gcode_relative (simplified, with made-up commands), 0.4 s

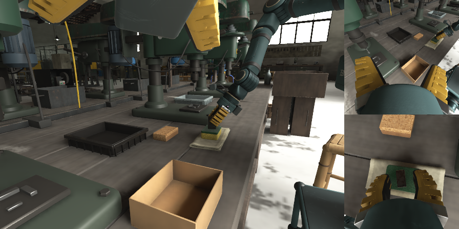R 547 -167 76, 56 22 -80, 36 -93 0, 47. L 456 422 328, 67 -61 -41, -72 -67 -17, 87. Camera 339 575 292, 46 -86 -24, -88 -47 -2

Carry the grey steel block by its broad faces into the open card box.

T1 G91 G1 X0.0 Y0.0 Z0.0 A0.0 B0.0 C0.0 S9.5
